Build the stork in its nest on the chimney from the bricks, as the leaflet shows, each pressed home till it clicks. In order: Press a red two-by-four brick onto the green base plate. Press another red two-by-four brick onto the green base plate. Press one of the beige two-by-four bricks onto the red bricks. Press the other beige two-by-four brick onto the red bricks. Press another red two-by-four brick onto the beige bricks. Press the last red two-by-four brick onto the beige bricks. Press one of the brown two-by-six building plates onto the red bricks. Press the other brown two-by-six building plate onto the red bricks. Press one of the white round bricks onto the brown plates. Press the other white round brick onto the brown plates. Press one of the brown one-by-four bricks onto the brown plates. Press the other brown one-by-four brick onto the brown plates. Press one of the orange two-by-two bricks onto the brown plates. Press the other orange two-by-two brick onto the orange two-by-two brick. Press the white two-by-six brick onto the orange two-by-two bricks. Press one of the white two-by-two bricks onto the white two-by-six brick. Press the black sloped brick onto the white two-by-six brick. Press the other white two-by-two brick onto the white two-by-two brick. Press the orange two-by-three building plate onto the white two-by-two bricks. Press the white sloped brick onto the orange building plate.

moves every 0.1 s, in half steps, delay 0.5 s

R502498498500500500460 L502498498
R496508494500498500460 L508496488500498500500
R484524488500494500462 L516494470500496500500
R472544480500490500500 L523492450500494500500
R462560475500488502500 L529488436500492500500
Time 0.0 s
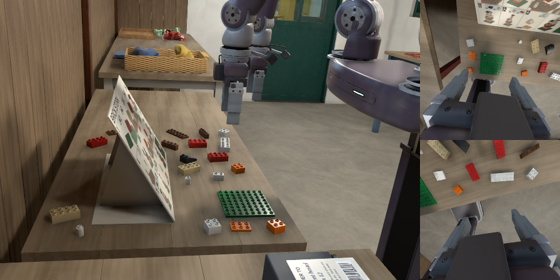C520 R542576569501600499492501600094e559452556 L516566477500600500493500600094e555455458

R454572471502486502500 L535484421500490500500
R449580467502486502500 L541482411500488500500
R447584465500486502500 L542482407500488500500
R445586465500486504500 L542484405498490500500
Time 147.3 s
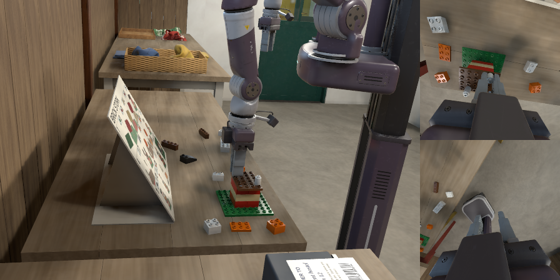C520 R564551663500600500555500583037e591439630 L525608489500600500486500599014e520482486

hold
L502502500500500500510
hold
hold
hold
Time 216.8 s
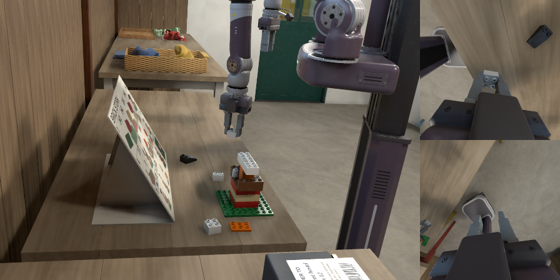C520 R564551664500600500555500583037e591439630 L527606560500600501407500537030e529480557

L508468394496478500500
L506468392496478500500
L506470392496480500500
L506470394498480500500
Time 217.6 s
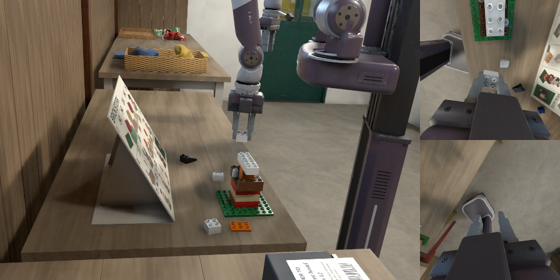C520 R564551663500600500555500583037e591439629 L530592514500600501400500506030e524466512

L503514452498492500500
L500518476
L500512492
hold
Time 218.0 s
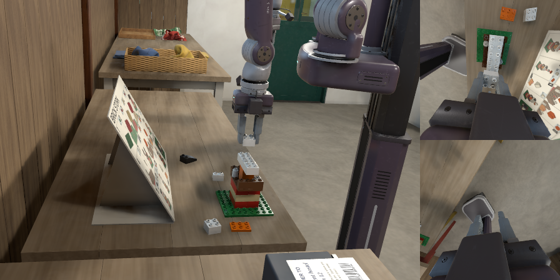C520 R564551663500600500555500583037e591439629 L531587491500600501400500491030e533460491

hold
hold
hold
L500500502
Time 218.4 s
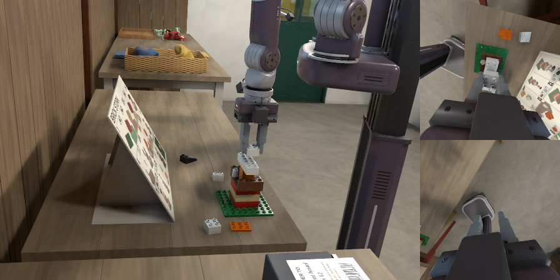C520 R564551663500600500555500583037e591439629 L532589479500600500401500485030e536463482

hold
hold
hold
hold
hold
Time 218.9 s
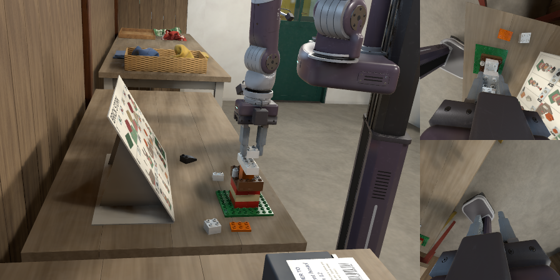C520 R564551663500600500555500583037e591439629 L532590479500600500401500484030e536463482

hold
L502510500
L502520500500502500500
L502518500
L502512500
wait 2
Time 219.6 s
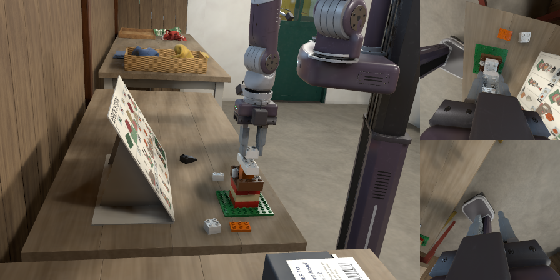C520 R564551663500600500555500583037e591439629 L531590480500600500401500485030e535464482

hold
hold
hold
L502510502
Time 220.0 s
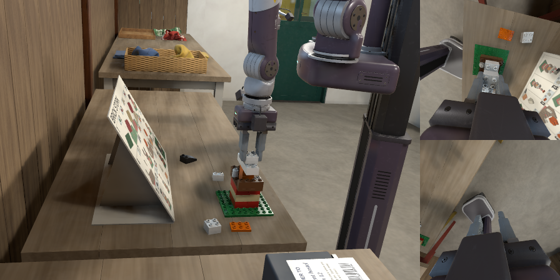C520 R564551663500600500555500583037e591439629 L532594480500600500401500485030e534467481

L502518502
L502516502
hold
L502508502
L502502500
hold
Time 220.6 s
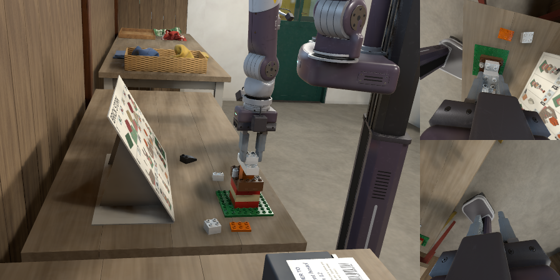C520 R564551663500600500555500583037e591439629 L532594480500600500401500485030e534468481

hold
hold
L502502502500500500510
L502502502500500500509
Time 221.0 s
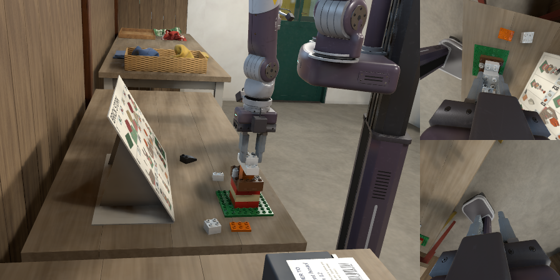C520 R564551663500600500555500583037e591439629 L532594480500600500401500485030e534468481

hold
hold
hold
hold
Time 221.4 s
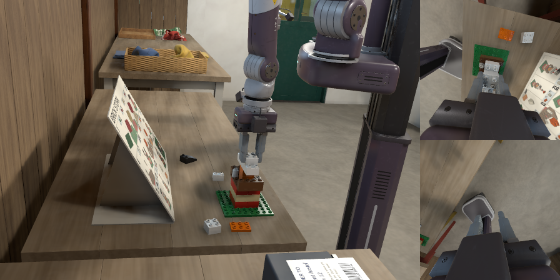C520 R564551663500600500555500583037e591439629 L532594480500600500401500485030e534468481

L500478500500500500508
L496454504
L490438518
L481436536500502500500
L467464561500510500500
L453500581500520500500
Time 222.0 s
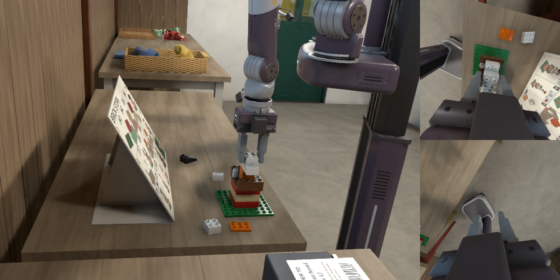C520 R564551663500600500555500583037e591439629 L532594480500600500401500485039e534466481

L449528587500530498500
L447540587500538498500
L445546587500542500500
Re500498500 L447546585500540500500e477550576
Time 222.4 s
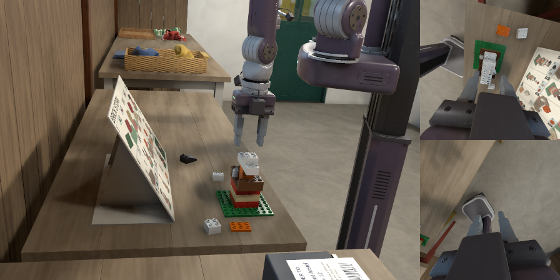C520 R564551663500600500555500583037e591439629 L528582485499600500401499487047e536456492

Re500498502 L449544585502540502500e489552574
Re500498502 L449544585500542502500e487552574
L447546585500542502500
L447548587500540502500
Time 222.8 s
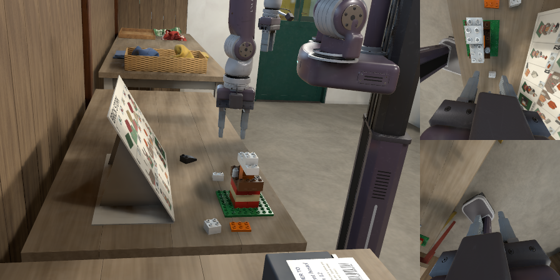C520 R564551663500600500555500583037e591439629 L518589504501600500401501511047e522464508

L451548587502540502500
L455548585502540502500
L461546575502534502500
L467540559502526500500
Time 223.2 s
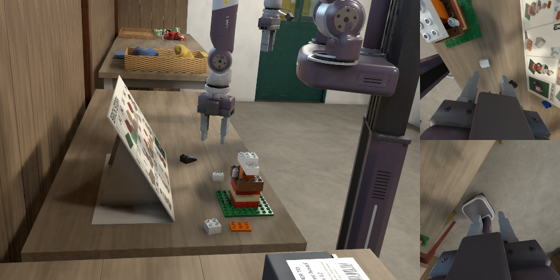C520 R564551663500600500555500583037e591439629 L508598521501600500407501537047e519473520

L479530540502516500500
L488520522
L494510510
hold
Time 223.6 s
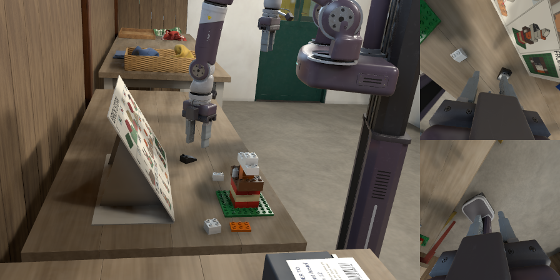C520 R564551663500600500555500583037e591439629 L497609539501600499422501563047e516486535

hold
L502500498
hold
hold
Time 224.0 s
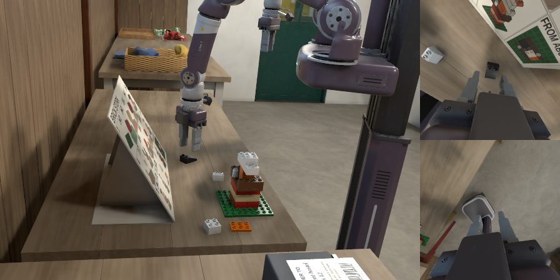C520 R564551664500600500555500583037e591439629 L492616549501600499431501572047e514494541

hold
L498512496
L494528494500502502500
L496540496
L500540498
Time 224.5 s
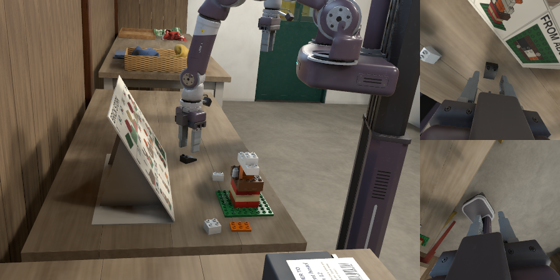C520 R564551664500600500555500583037e591439630 L491617549501600500431500572047e514495541

L502528498
L502514498
L502506498
hold
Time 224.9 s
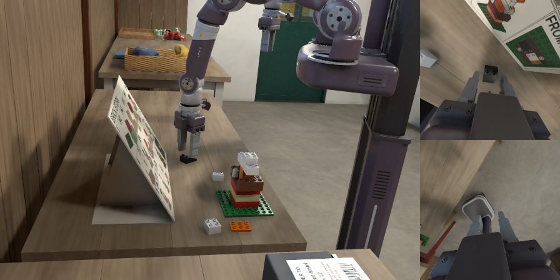C520 R564551664500600500555500583037e591439630 L490621549500600500432500573047e514498541

hold
hold
L502498500500500500460
L502498500500500500460
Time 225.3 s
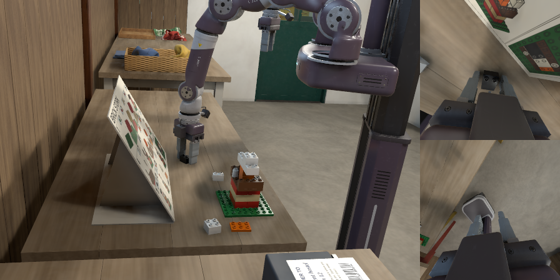C520 R564551664500600500555500583037e591439630 L490627548500600500432500573047e513505541

L502498498500500500460
L502498498500500500490
L502498500500500500490
L500498500500500500490
hold
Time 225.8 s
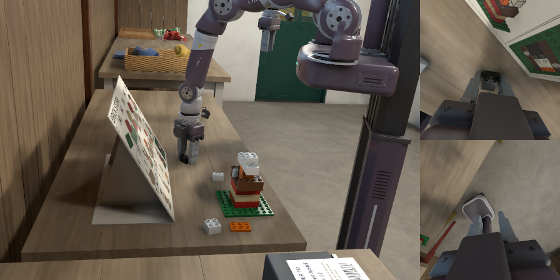C520 R564551664500600500555500583037e591439630 L490627549500600500432500573031e513505541

hold
hold
hold
hold
L508482490
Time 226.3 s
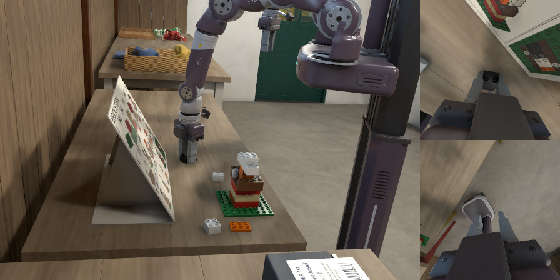C520 R564551664500600500555500583037e591439630 L490627549500600500432500573031e513505541

L516464478502498500500
L525450462500490500500
L533440449500480498500
L541434439500468498500
L545434433500462498500
L549432427500460498500
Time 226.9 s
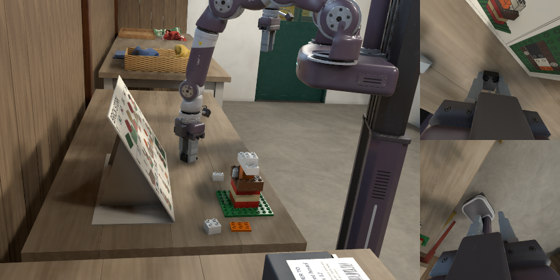C520 R564551664500600500555500583037e591439630 L492623546500600500431499573031e513501539

L549434427498460498500
L551440423498458498500
Re500498500 L555446421500458498500e539446435
L555452417500458498500
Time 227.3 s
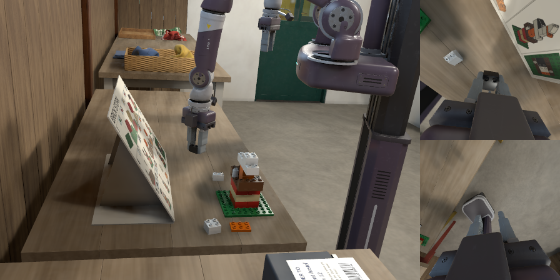C520 R564551663500600500555500583037e591439630 L500610534499600501417499556031e516485530

L557456415500458498500
L561464413500458498500
L561472413500460500500
L555480423500466500500
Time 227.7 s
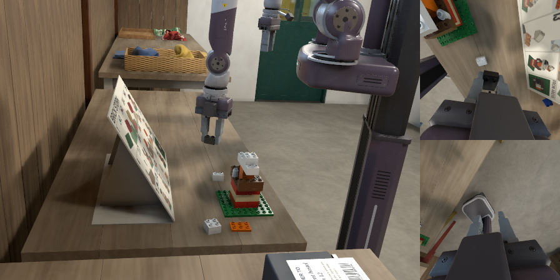C520 R564551663500600500555500583037e590439630 L511596517499600500404499528031e523471517

L545486437500474500500
L533496457500486500500
L520502474
L510502488
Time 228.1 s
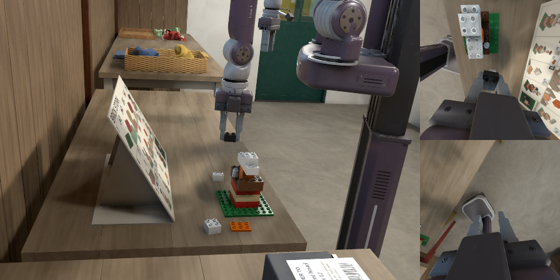C520 R564551663500600500555500583037e590439630 L523588499500600500400500498031e533462501

L502500496
hold
hold
hold
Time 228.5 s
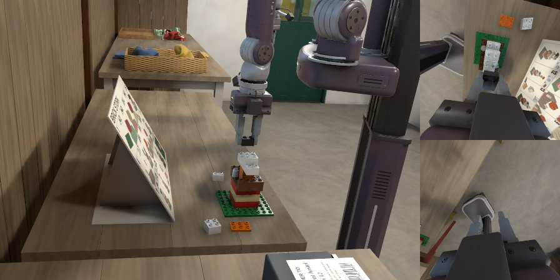C520 R564551663500600500555500583037e590439630 L530587489500600500401500486031e537461493

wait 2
L502508500
L502518500
Re500502500 L502526500e476526486
L502528500500498500500
L502524498
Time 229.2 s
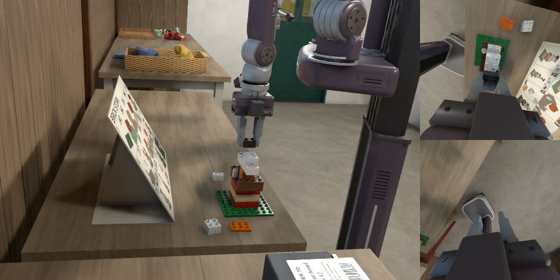C520 R564551663500600500555500583037e590439630 L530587488500600500401500486031e537461492

L502518498500500500500
hold
hold
L502500500
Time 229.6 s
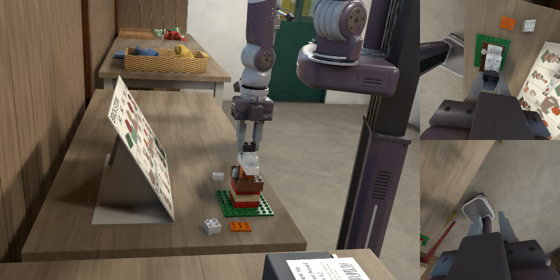C520 R564551663500600500555500583037e590439630 L530592488500600500401500485031e533466489

hold
hold
hold
hold
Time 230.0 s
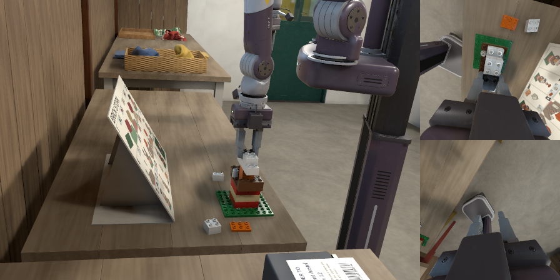C520 R564551663500600500555500583037e590439630 L530595488500600500401500485031e532468488

hold
L502510500
L502520500
L502520500
hold
L502510500
L502504500
L502502500
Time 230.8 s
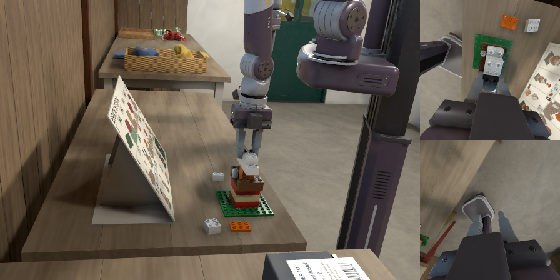C520 R564551664500600500555500583037e590439630 L530595488500600500401500485031e532469488

hold
hold
L502502500500500500510
L502502500502500500509
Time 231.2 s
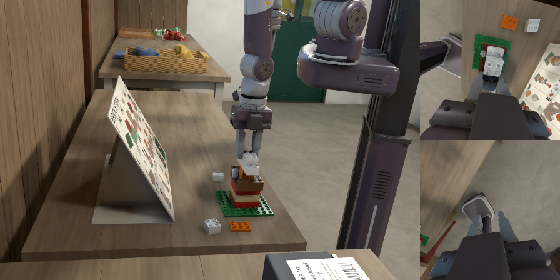C520 R564551663500600500555500583037e590439630 L530596488500600500401500485031e532469488

hold
L502498500500500500500
L502498500
hold
hold
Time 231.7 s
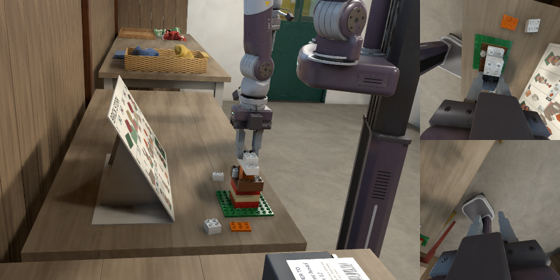C520 R564551663500600500555500583037e590439630 L530596488500600500401500485041e532469488

L500480498500500500508
L498460494
L496444486
Re500502500 L488436474e526442500
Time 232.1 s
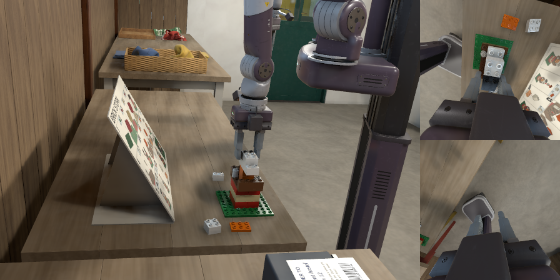C520 R564551663500600500555500583037e590439630 L530596488500600500401500485040e532469488

L477440454500498500500e530452494
L467452437500494500500e528470486
L463482427500490498500e508500470
L461516423500490498500e485528458
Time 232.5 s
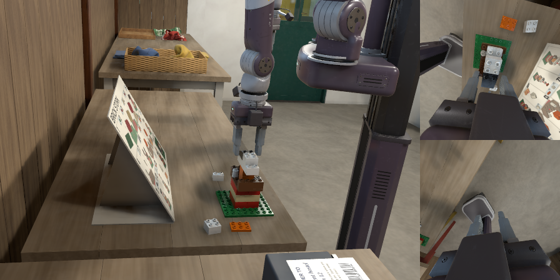C520 R564551663500600500555500583037e590439630 L530590487500600500401500485048e536462489

L465548433500488500500e473554452
Re496498502 L471568444500488500500e469568452
L477578452498488500500e469578454
L481582458498488502500e471580458
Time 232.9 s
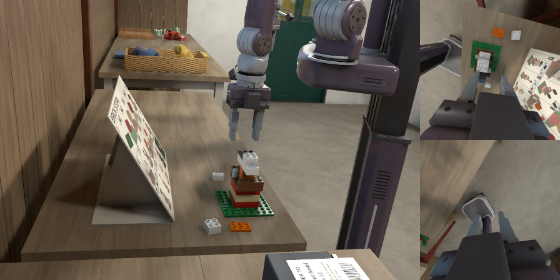C520 R564551663500600500555500583037e591439629 L524578476499600500402499482048e541456486

L481586462498488502500
L481584464498490502500
L486574470498492502500
L490562476498492502500
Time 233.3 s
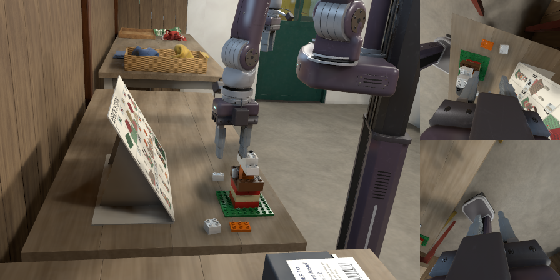C520 R564550663500600500555500583037e591439629 L516590462501600501404501474048e534470475

L494544484
L498528492
L500512498
hold
